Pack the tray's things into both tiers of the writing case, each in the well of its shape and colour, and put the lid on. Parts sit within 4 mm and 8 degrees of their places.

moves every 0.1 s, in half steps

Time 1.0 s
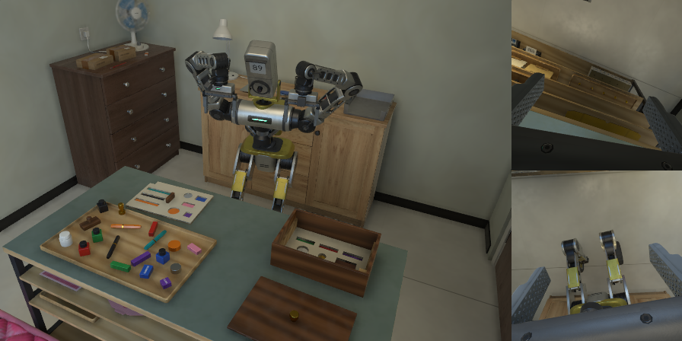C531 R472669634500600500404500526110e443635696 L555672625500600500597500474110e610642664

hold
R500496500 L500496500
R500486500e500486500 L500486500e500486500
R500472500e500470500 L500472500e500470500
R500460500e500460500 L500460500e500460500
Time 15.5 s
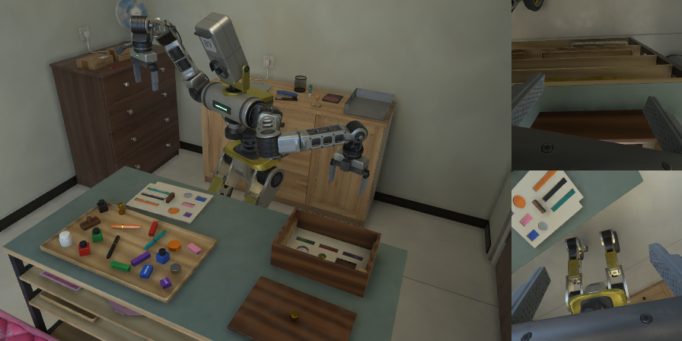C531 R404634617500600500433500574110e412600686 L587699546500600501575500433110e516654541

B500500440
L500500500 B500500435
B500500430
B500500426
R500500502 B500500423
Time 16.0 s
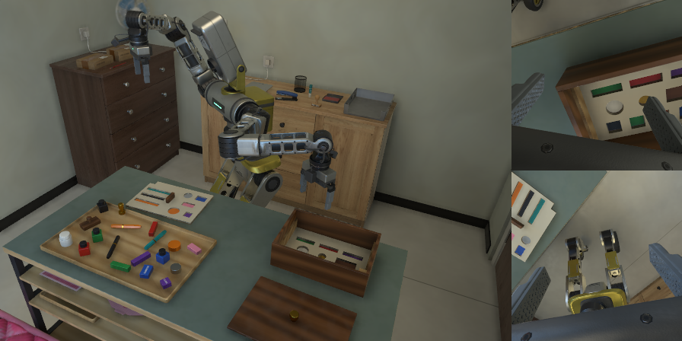C531 R395634641500600500453500588110e420600706 L555699526500600501556500417110e484654539

L498500500 B500500420
B500500418
B500500417
B500500416
B500500416
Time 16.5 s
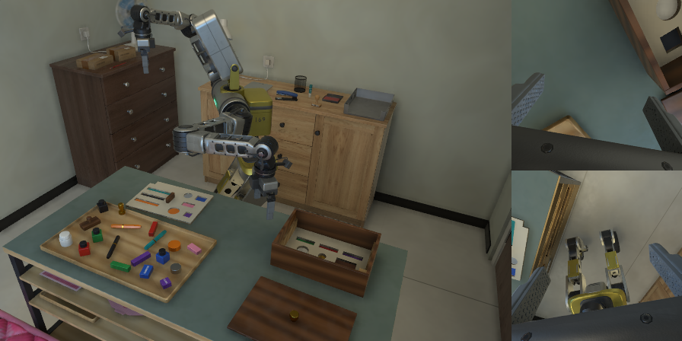C531 R393634672500600500482500598110e436600726 L510699514501600500528500404110e447654548

B500500417
B500500419
B500500422
B500500425
B500500429
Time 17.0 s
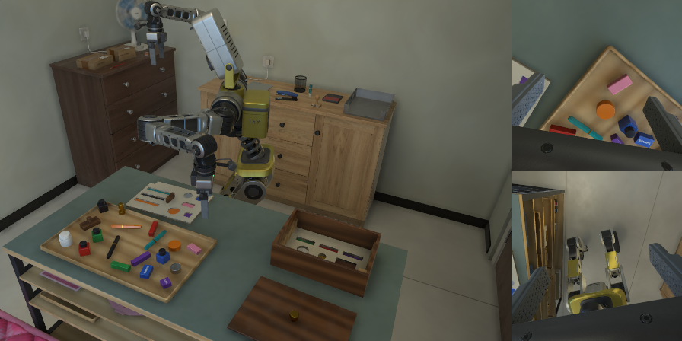C531 R400634702500600500512500599110e458600740 L465699516501600500498500400110e414654567

B501500433
B501500438
B500500444
L502500498 B499500450
B500500457
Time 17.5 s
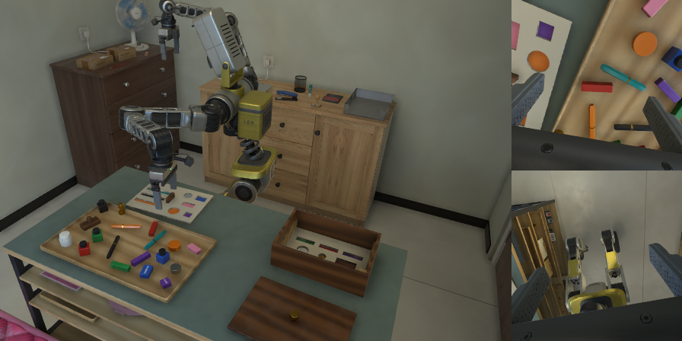C531 R411634722500600500534500594110e476600746 L432699526501600500476500403110e395654587

R500500498 B500500464
L500500500 B500500471
B500500478
B500500486
R498500498 L502500500
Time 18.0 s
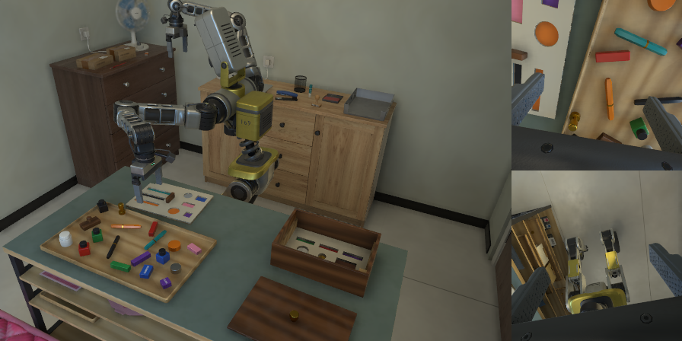C531 R417634730500600500544500590110e484600748 L419699533501600500466500406110e387654597

hold
hold
hold
hold
L481500508500504498500
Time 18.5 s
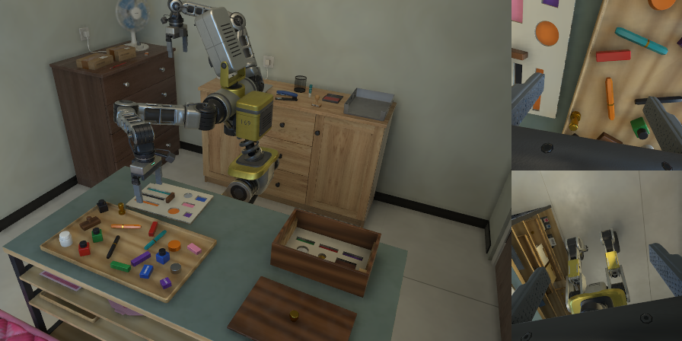C531 R417634729500600500544500590110e484600747 L419699533501600500466500406110e388654597

L460500517500512498496
L448500521498520496500
L448500521497528494483
L448500521497532494500
L448500521495534495483
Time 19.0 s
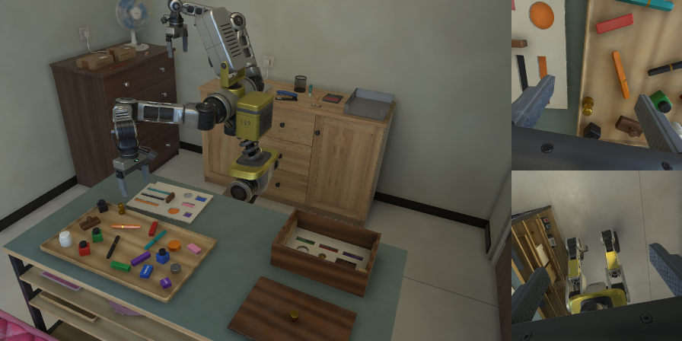C531 R417634729500600500544500590110e484600747 L405699538505600497445500416075e385655608

L448500521495534495500
L448500521495532495483
L446500521495532495500
L444502521495532495491
L433506527496526497500
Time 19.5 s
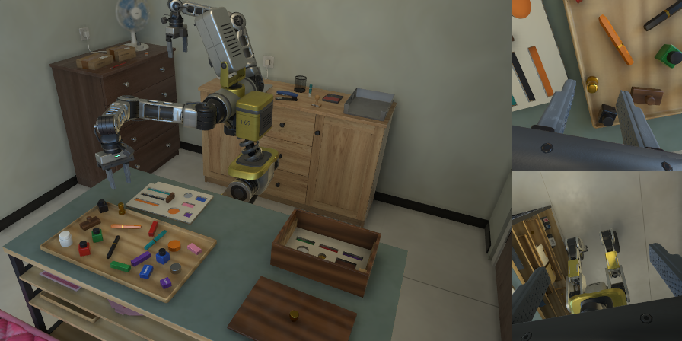C531 R417634729500600500544500590110e484600747 L390699544508599491423500436046e384658619

L419514533496516499500
L414528535498508500500
L419544533
L437562526
L456572520
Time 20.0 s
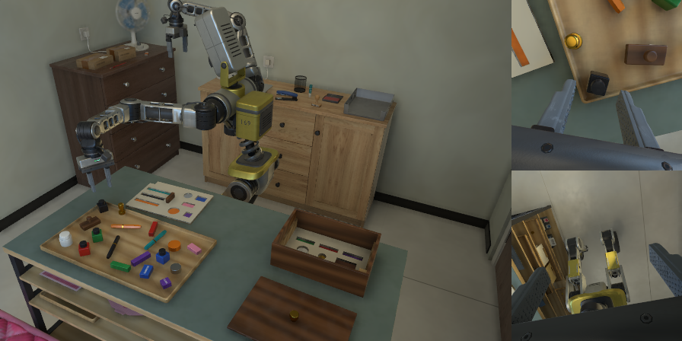C531 R417634729500600500544500590110e484600747 L371709551508599489419500441046e384664627

L475566511
L490550503
L498526500
L500508500
hold
hold
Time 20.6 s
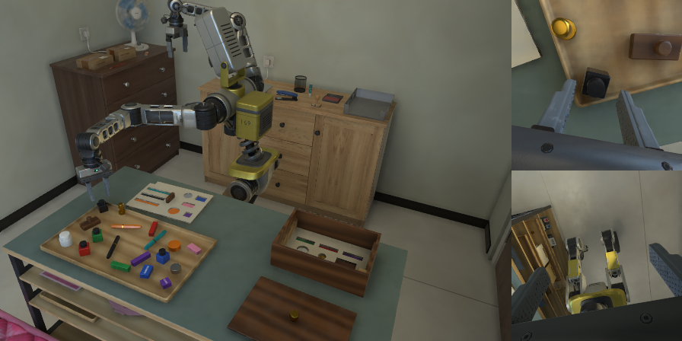C531 R417634729500600500544500590110e484600747 L368720553508599489419500441046e384669628

L500514500500502500500
L500530502500504500500
L500538502500504498500
L500538500
L500532500500502500500
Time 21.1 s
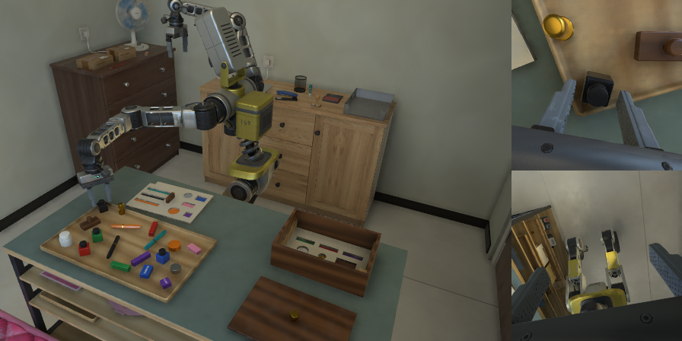C531 R417634729500600500544500590110e484600747 L368727553509599489418500443046e384673629

L500522500
L500510500
hold
L500500500
L500500500500500500475
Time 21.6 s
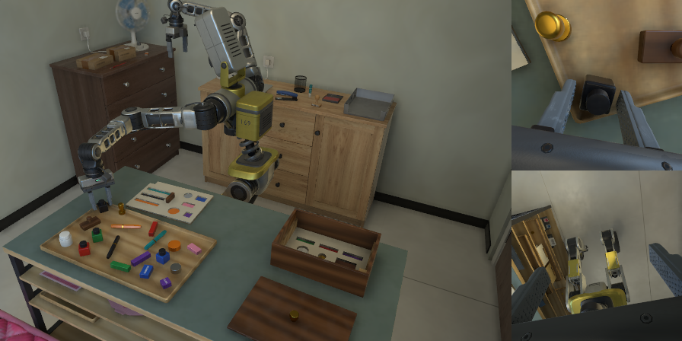C531 R417634729500600500544500590110e484600747 L368730553508599489418500443046e384674628

hold
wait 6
L498500500
hold
hold
hold
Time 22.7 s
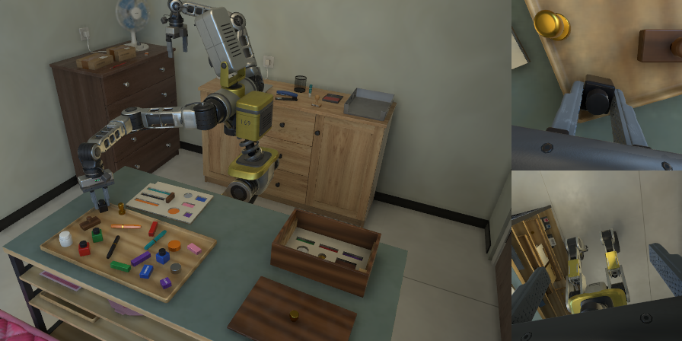C531 R417634729500600500544500590110e484600747 L368730553508599489418500443030e384674628

L500486500
L500470500
L506452497
L517440494
L544432484e497472492
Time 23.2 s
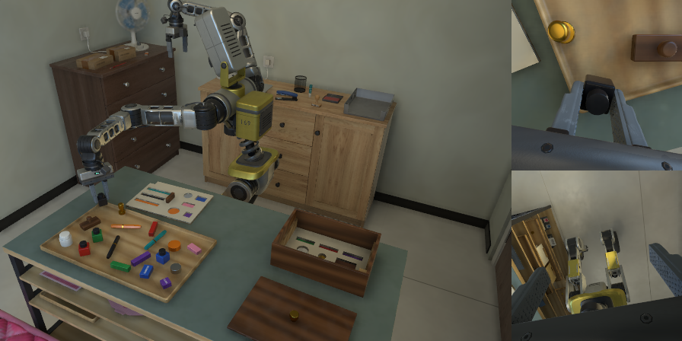C531 R417634729500600500544500590110e484600747 L369721552508599489418500443030e384669628

L569432475500502500500e496474486
L587446469500504500500
L596460465500508498500
L600472463500514498500
L602478463500518500500
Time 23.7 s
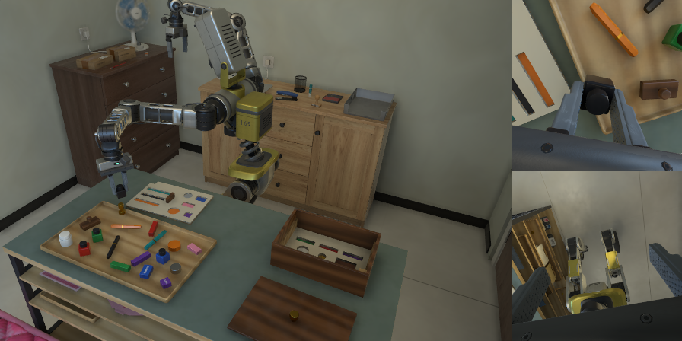C531 R417634729500600500544500590110e483601747 L392707544507599488414500449030e383663622

L602484463500520500500
L604490462500522498500
L604492462500526498500
L604494462500526500500e510488424
L604498462500526500500
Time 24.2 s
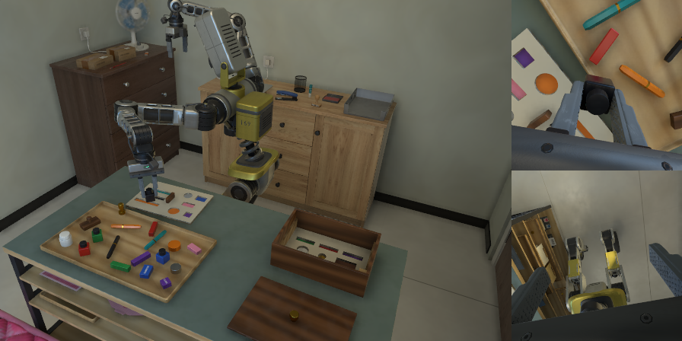C531 R417634729500600500544500590110e484601747 L418704536505599487406500466030e385658605

L602500463500526500500
L602500463500526500500
L604498462498526498500
L604498462498526498500
L602500463500526500500
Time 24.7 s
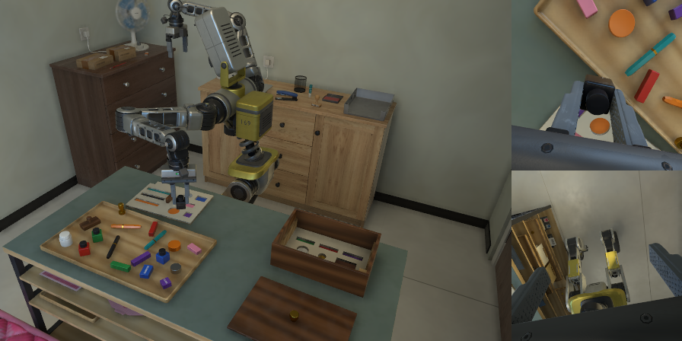C531 R417634729500600500544500590110e484600747 L449704525501599486400500491030e395655581

L602500463500526500500
L604500462500526500500
L604500462500524498500
L604500462498524498500
L604500462498526500500
